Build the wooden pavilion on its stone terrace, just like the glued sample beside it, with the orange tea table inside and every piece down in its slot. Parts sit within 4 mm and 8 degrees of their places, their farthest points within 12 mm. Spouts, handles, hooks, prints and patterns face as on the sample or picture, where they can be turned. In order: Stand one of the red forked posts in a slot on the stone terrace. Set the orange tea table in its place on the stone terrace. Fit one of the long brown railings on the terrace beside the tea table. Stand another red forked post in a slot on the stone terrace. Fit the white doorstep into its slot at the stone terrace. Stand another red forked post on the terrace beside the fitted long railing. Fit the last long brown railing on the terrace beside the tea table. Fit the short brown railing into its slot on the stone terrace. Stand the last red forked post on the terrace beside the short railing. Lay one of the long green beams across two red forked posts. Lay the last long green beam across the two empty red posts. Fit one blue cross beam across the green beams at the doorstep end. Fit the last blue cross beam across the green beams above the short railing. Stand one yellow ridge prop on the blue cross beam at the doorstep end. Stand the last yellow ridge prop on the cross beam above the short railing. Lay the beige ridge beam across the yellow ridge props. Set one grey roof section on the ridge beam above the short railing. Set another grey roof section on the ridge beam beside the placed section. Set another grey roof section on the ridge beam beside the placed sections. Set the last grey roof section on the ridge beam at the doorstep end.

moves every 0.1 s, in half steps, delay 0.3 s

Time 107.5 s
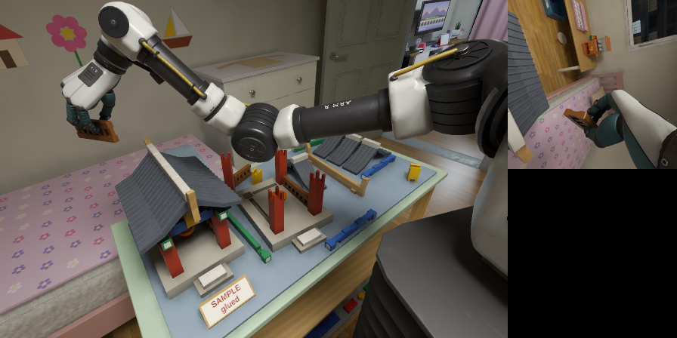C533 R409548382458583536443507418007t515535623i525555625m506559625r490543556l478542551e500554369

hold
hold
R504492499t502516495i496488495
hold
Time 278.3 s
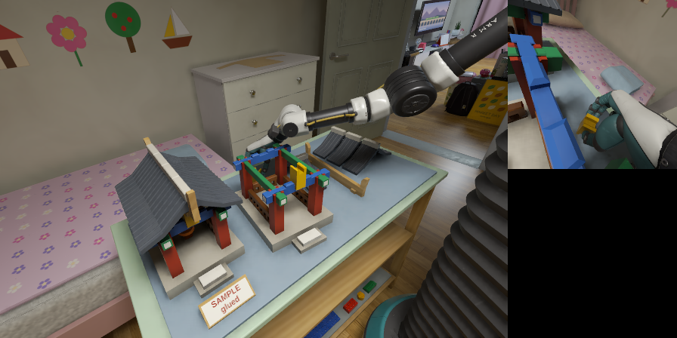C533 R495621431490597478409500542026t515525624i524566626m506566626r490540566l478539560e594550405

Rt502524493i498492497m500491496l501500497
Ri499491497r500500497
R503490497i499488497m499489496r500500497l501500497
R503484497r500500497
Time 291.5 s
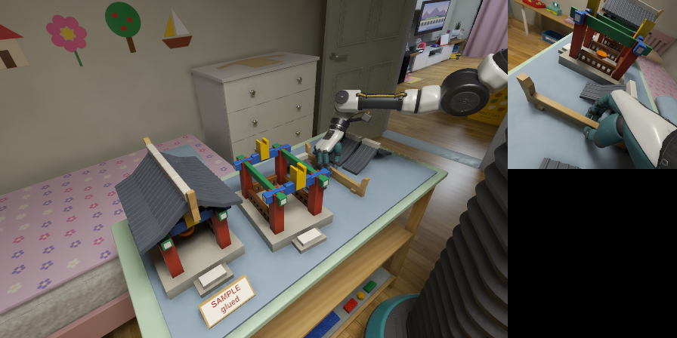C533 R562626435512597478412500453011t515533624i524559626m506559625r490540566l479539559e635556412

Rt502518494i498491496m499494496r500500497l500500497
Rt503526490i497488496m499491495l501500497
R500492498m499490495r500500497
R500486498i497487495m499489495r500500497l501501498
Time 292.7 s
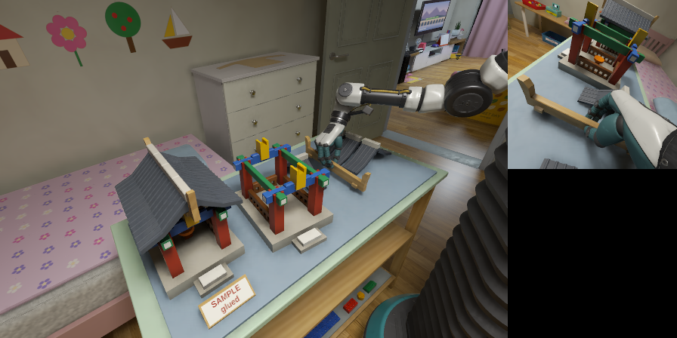C533 R562619435512597478412500453007t515534624i523556626m505557625r490540559l479540553e637557413

hold
R496486493
R488466485t503523491r500501499l500501499
R475444473498500500500
R464426464
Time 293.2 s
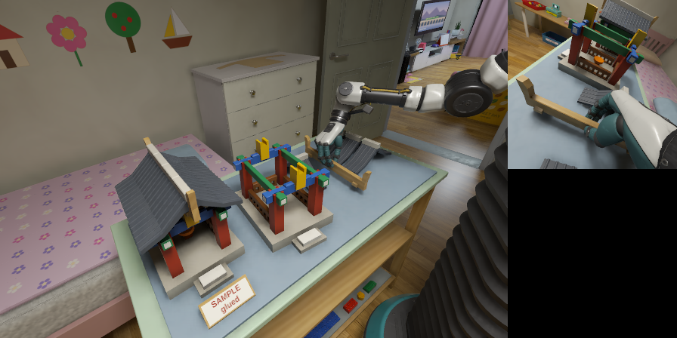C533 R562619435512597478412500453007t514534624i523556626m505557625r490542557l478541552e638557413

R454414458498502500500
R448412451496500501500
R444416448
R438418443496500501500
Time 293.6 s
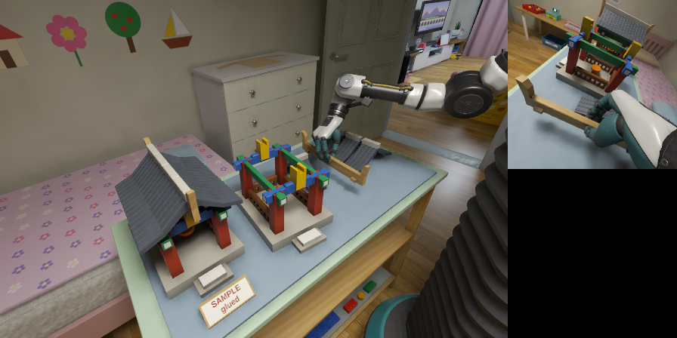C533 R557610431512597477412500453007t514534624i523556626m505557625r490542556l478542551e636558411

R434420442496500501500
R432426443
R427430440496498501500
R427436438
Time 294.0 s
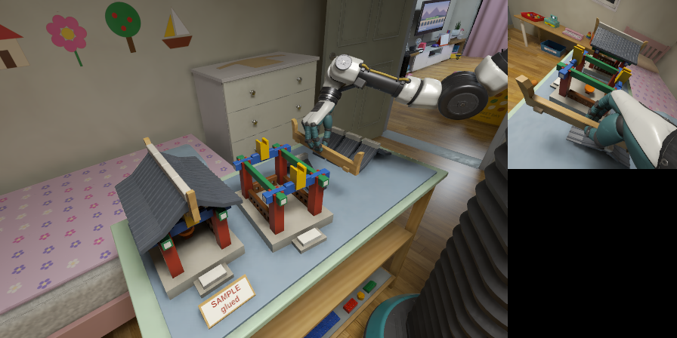C533 R545593421511596475412498453007t514534624i523556626m505557625r490542556l478542551e627556406

R425440439
R425448439499500502500
R428460442
R437474448501502504500
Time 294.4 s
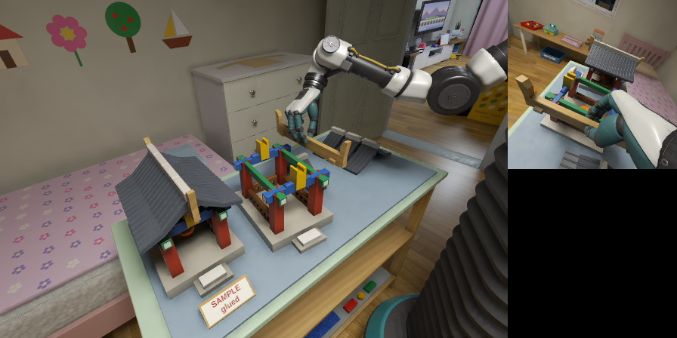C533 R530579409511595472412496453007t514534624i523556626m505557625r490542556l478542551e613549398

R452488458
R467498469
R481502480
R491500490
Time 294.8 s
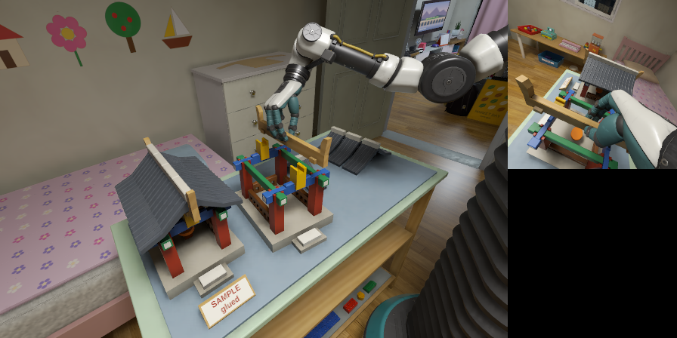C533 R516572398510595472412495453007t514534624i523556626m505557625r490542556l478542551e602539392

hold
R501498498
hold
hold
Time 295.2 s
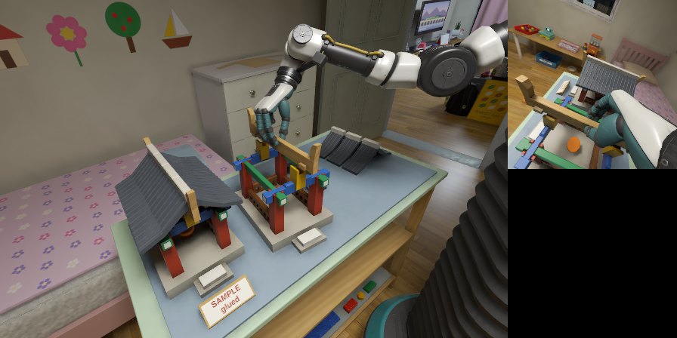C533 R510572394509596472412495453007t514534624i523556626m505557625r490542556l478542551e598535389

R503500497500502502500
R503504497500504502500
R503506497
R501504498
R501506498
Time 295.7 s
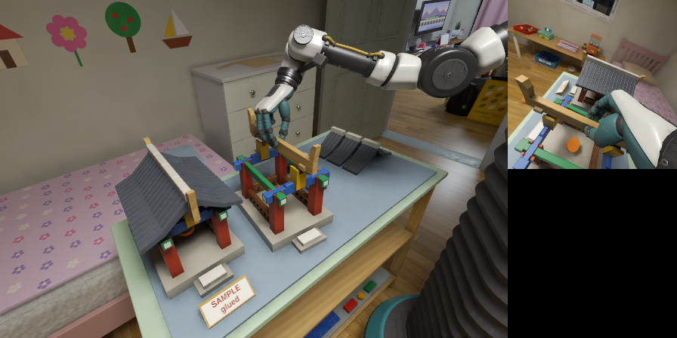C533 R511573394508596472411494454007t514534624i523556626m505557625r490542556l478542551e599536389

R501508498
R501508498
R503510495
R501510498t502522492m500489494r500501500
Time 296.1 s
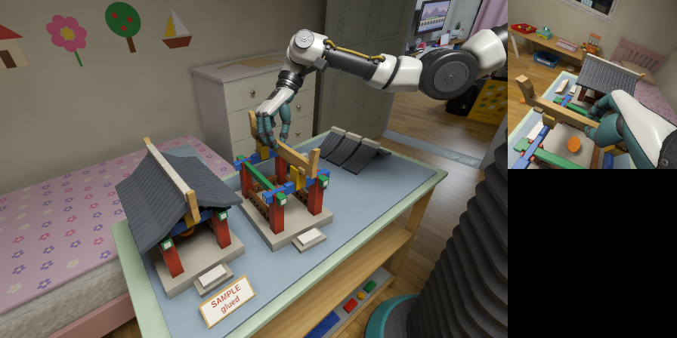C533 R511575394508596472411494455007t514534624i523556626m505557625r490542556l478542551e599537389

R501512498
R503512495
R503512495
R503510495
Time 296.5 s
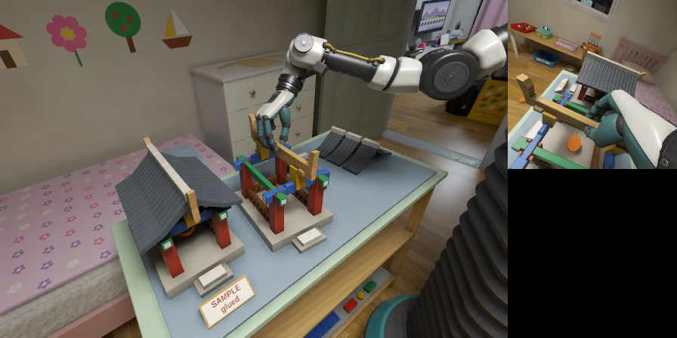C533 R510577394508596472411494455007t514534624i523556626m506557625r490543556l478542551e600537389

hold
hold
R503504495
R503498495t501517494i499490496m500492496
Rt500506499i500497499m500497499
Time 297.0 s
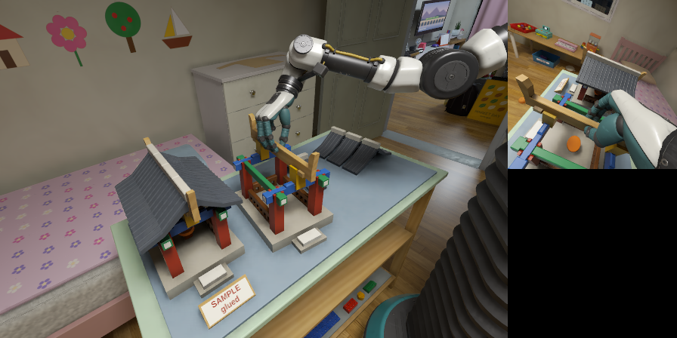C533 R510577394507596472411494455007t514534624i523556626m506556625r490543556l478542551e599536389

Rt500499500i500501500m500501500
Rt500497500i499503500m499503500
Rt500495500i500505500m500505500
Rt501493500i500510500m500509500r500498503l500498503
Rt501496500i500508500m500507500r500499503l500499503
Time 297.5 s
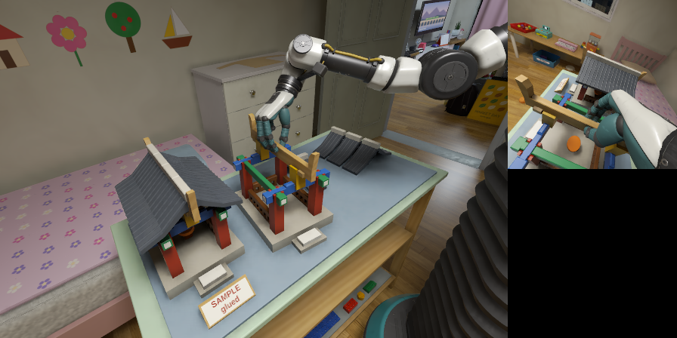C533 R510577394508596472411494455009t514533624i524557626m506557625r490543556l478542551e599537389

Ri500505500r500498506l501498506
Rt500501500l501499503
Rl501498504
R501492498r500500502l501499503
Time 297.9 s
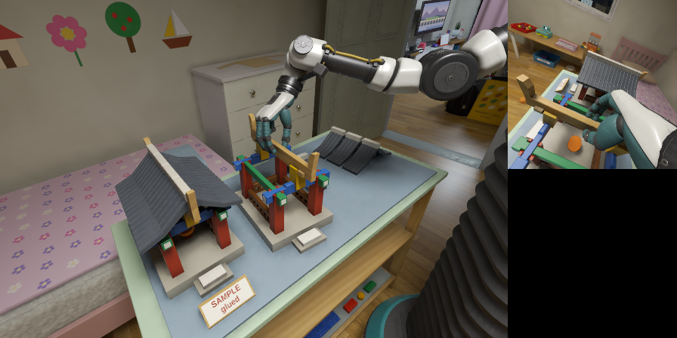C533 R511577394508596472411494455024t515527624i523566626m506565625r490542558l478541553e600537389

R501476498r500500502
R504460499r500500502
R510456506502500501500r500500502l500500501
R522466515t500497500i500503500m500503500
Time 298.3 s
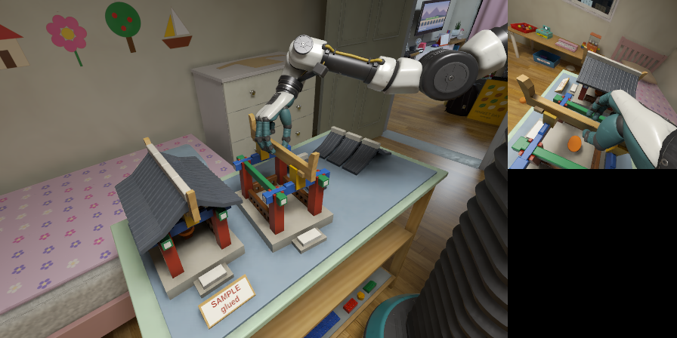C533 R511577394508596472411494455024t515527624i523567626m506566625r490541563l479539558e600537389

R539478531504498501500r500499501
R555490546504498501500
R569502563507498502500
R580514571507496502500
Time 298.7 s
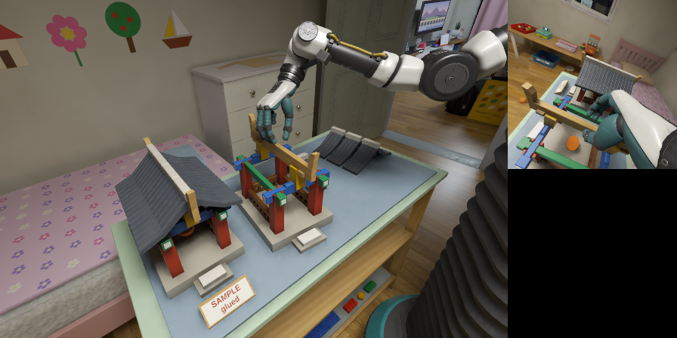C533 R512570396507596473411494455025t515527624i523567626m506567625r490541565l479539559e600538389

R583524574509496502500
R583532574509496502500
R582534572509496502500
R582534572508496500500
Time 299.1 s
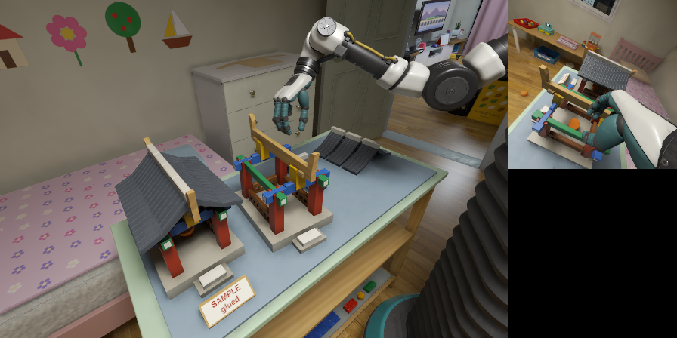C533 R525571408506597477412494453030t515524624i523570626m506569625r490540566l479539559e610546396

R580534573506496500500
R580534573507496502500
R583534574509496502500
R582532572509496502500
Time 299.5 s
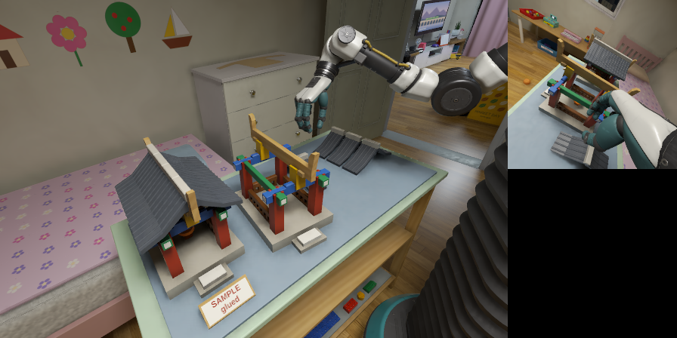C533 R542578423505598483413496451030t515524624i523570626m506569625r490540566l479539559e624553407

R583534574509496502500
R580536573507496504500
R580536571507496502500
R580536573507498502500
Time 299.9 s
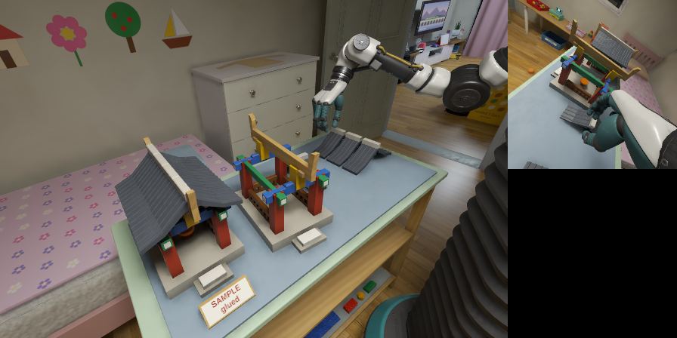C533 R558585439504599489415498448030t515524624i523570626m506569625r490540566l479539559e642555419

R580534573509498502500
R577534567509496502500
R567532560507496502500
R553530546505498503500
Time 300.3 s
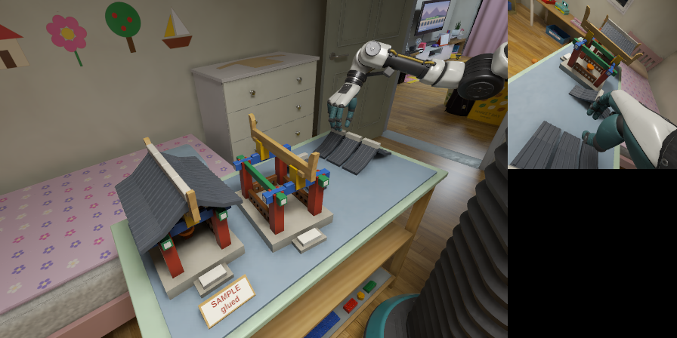C533 R575593454502600494416499446030t515524624i523570626m506569625r490540566l479539559e659551429

R537526534
R526522520504498501500
R513512509
hold
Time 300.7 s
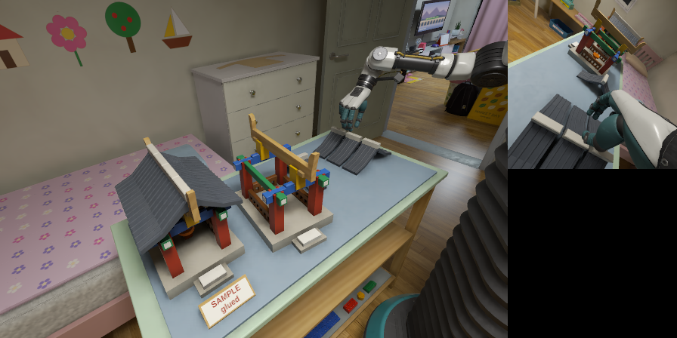C533 R588600467500600499417500444030t515524624i523570626m506569625r490540566l479539559e669546435

hold
hold
R497514497
R495532497
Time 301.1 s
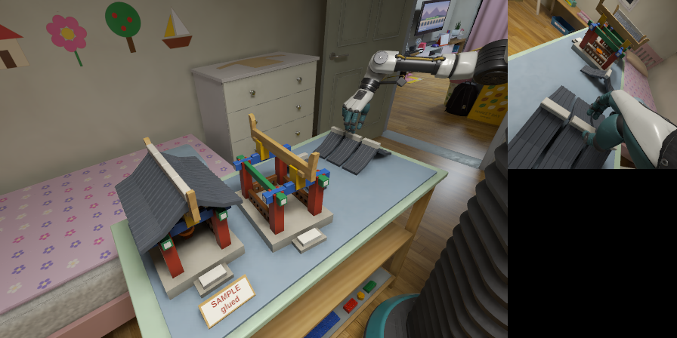C533 R592604470500600500418500443030t515524624i523570626m506569625r490540566l479539559e671545436

R497538497498500499500
R498528499
R500514498500500500500
hold
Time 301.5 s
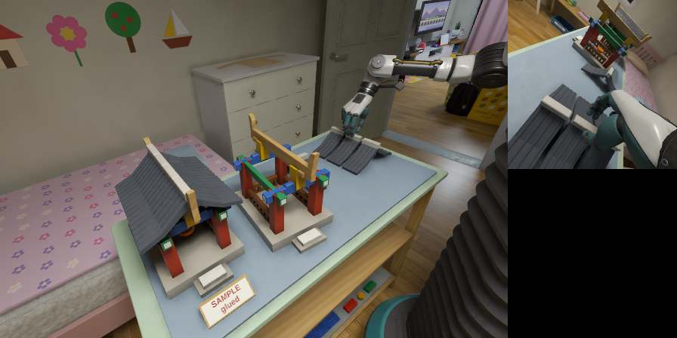C533 R591608470500600500418500443030t515524624i523570626m506569625r490540566l479539559e669547435

hold
R501496498t500506500i500494500m500496500
hold
Ri500494499m500496500
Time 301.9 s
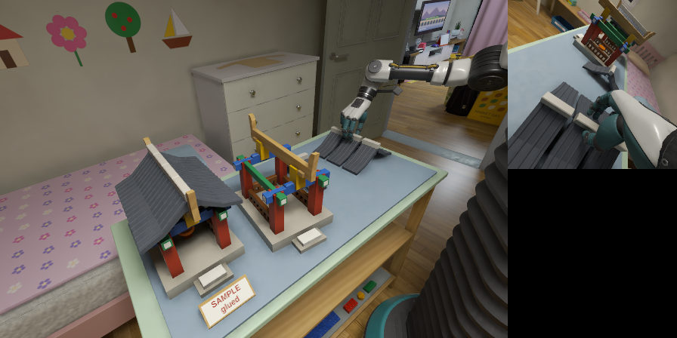C533 R591612470500600499418500443030t515524624i523570626m506569625r490540566l479539559e666548433

Rt500504500i500493499m500496500
Rt500504500m500496500
Rt500504500m500496500
Rt500499500i500501500m500496500
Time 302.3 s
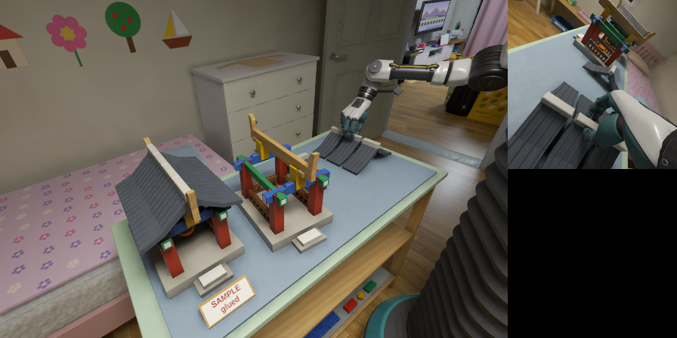C533 R591612470500600500418500443019t515530624i523563625m506565625r490540566l479539559e666548433

Rm500496500
Rm500495500
Rt501508498i500498499m500498499
Rt502517495i499493498m500495497r500501498l500501498
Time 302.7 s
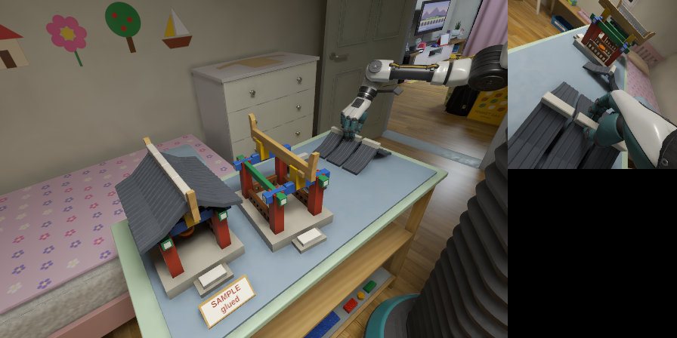C533 R591612470500600500418500443015t515531625i523561625m506561625r490540566l479539559e666548433

Rt503525491i499489497m500492495r500500497l501500497
Rt502524491m499489494
R500492498i498489496r500500497l501501497
R500486498r500500497l501500497
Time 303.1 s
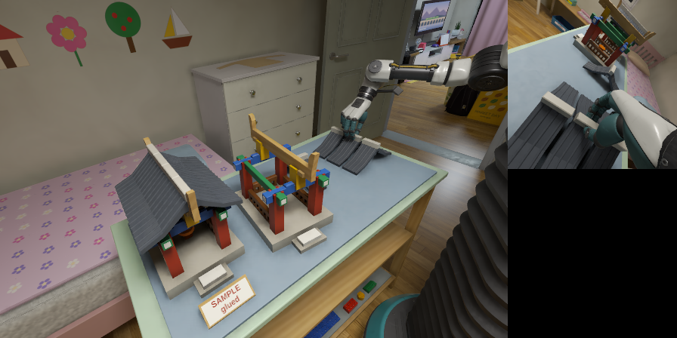C533 R591612470500600500418500443012t515533624i523560625m506560625r490540565l479539558e666548433

R500476498
R501470498m500490495r500500497l500500498
R501466498
R501466498
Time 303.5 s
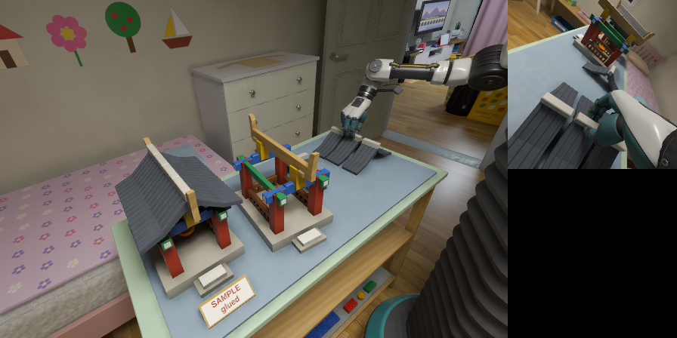C533 R591610470500600500418500443011t515534624i523559625m505559624r490540561l479539555e666548434

Rr500501498l500501498
R501490498
hold
Rr499501499l500501499
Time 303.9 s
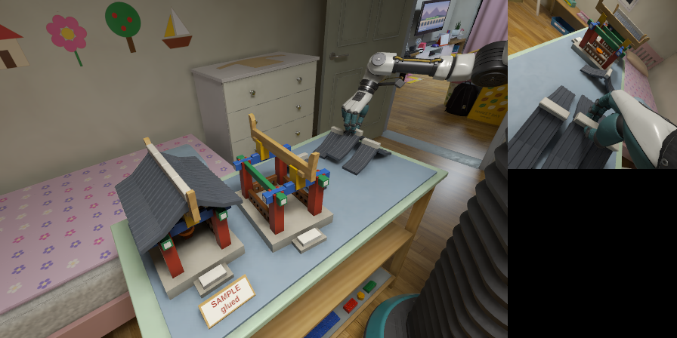C533 R591605470500600500418500443011t515534624i523559625m506559624r491540559l479540553e669546435

hold
hold
Rm500490496r500502499
R500494500
hold
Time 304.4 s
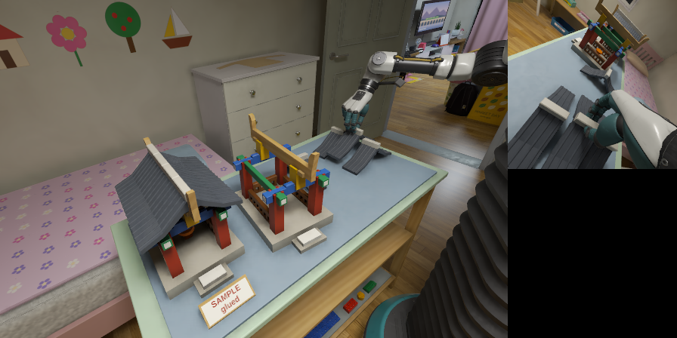C533 R591605470500600500418500443011t515534624i523559625m506559624r490541557l478541551e669546436

hold
hold
R493476489500502500500
R483454482
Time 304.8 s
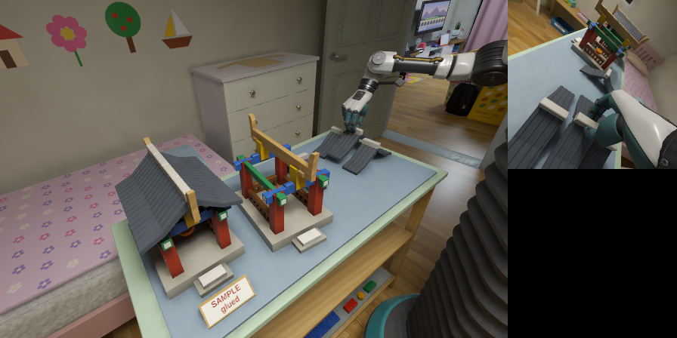C533 R591605471500600500418500443011t515534624i523559625m507559625r490543556l478541551e669545436

R466432471500502500500
R454422464500502500500
R441420455499502502500
R432422449499502502500
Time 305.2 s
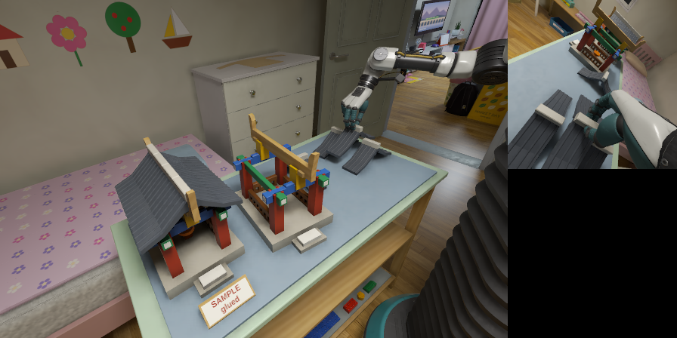C533 R589599469500600499417500444011t515534624i523559625m507559625r490543556l478541551e670545436

R427428446499504502500
R422432445499504502500
R422436443497502503500
R421438441497502503500
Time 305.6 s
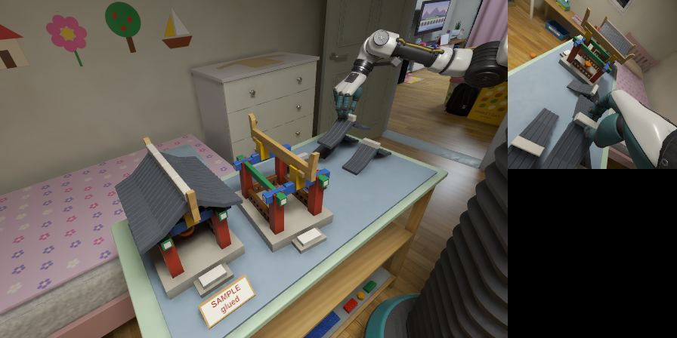C533 R577584460499600499416499445011t515534624i523559625m507559625r490543556l478541551e664546435

R421438441497504503500
R422438443
R422436443499502504500
R424436443499502504500
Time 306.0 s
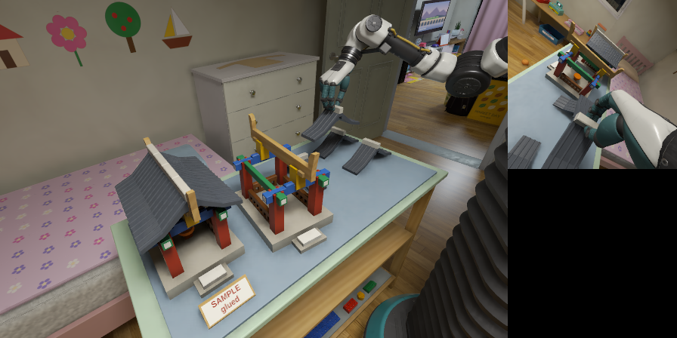C533 R560572449497600497415496447011t515534624i523559625m507559625r490543556l478541551e648550429

R421438441497504505500
R419440442
R416452439499504502500
R416464437
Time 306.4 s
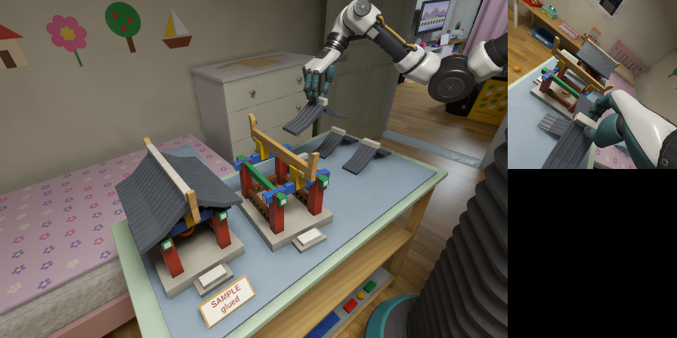C533 R544560438495600496414493449011t515534624i523559625m507559625r490543556l478541551e629549419

R414486435502504500500
R410502436501504498500
R411520442503504495500
R416530453505502495500
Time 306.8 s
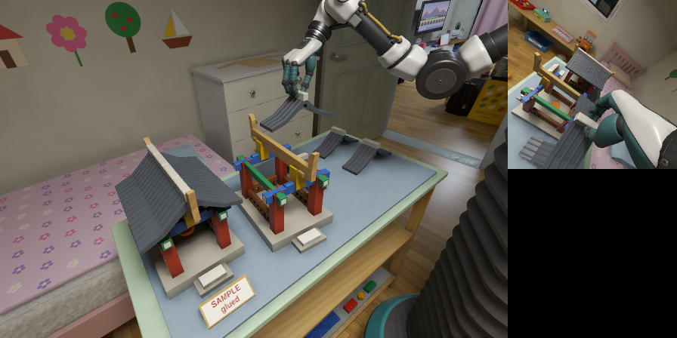C533 R527552426494600494413492451011t515534624i523559625m507559625r490543556l478541551e611542407

R428536467505502497500
R439538480503504497500
R459532492
R474524496502502500500
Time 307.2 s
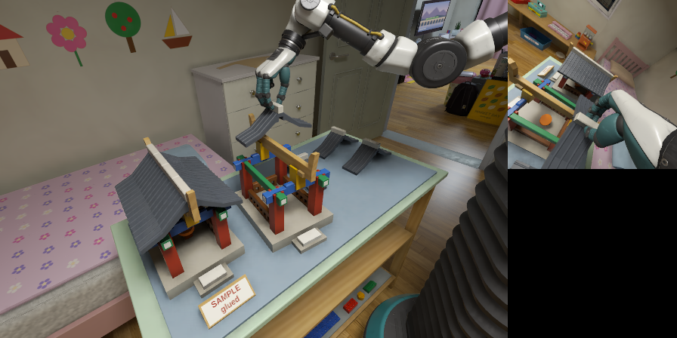C533 R509557415498600496412497453011t515534624i523559625m507559625r490543556l478541551e598532396

R489512499
hold
R502496500
hold
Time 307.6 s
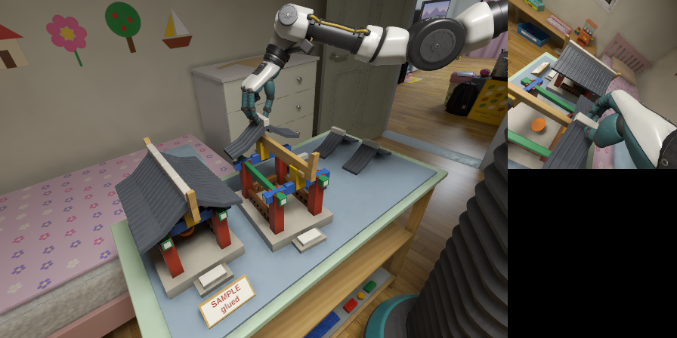C533 R500564414500600497411499454011t515534624i523559625m507559625r490543556l478541551e592522395

hold
R500498500
R499500502500500502500
R499502502
R500502502t502522492i498489495
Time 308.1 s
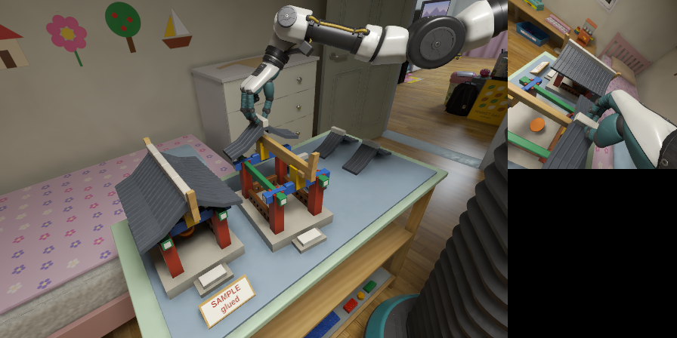C533 R500564414500600498411498454011t515534624i523559625m507559625r490543556l478541551e592521395

R500502500
R500504500
R501506498
R503506497
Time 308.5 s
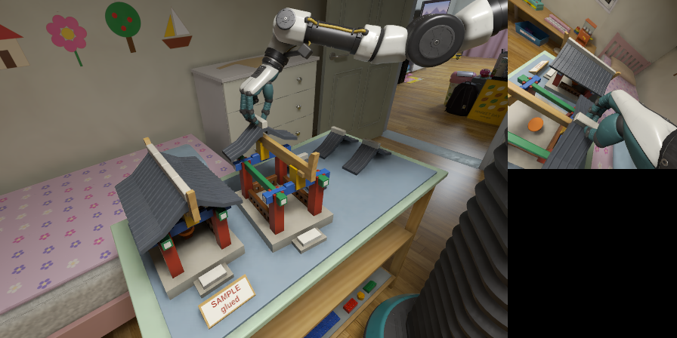C533 R500566415499600498411498454011t515534624i523559625m507559625r490543556l478541551e592520395

R503508497
R503508497
R501508498
R501504498
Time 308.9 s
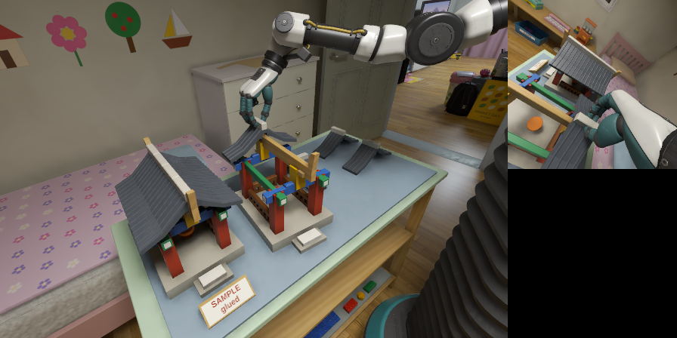C533 R499567415499600498411498454011t515534624i523559624m507559625r490543556l478541551e592520396

hold
hold
R505498495
R509498494t502516494i499491497m499492496
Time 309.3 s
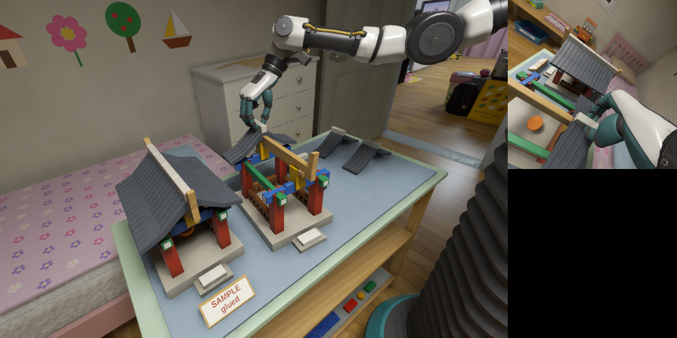C533 R499569415498600498411498454011t515534624i523559624m507559625r490543556l478541551e592519396

Rt501506499i500497499m500497499
R505496495t500499500i500501500m500501500
Rt500497500i500503500m500503500
Rt500495500i500505500m500505500
